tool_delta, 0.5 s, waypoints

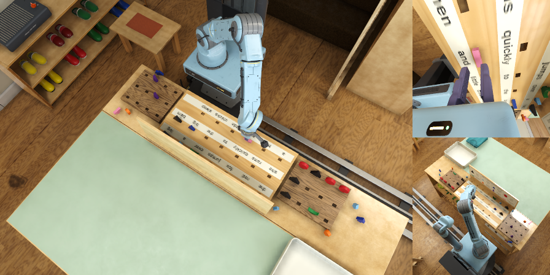R 101 1292 516, 1 100 -1, -57 0 -82, 22. Base. Camera 1342, -6 93 37, 100 6 0

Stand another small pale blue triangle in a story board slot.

R501500468500500500500
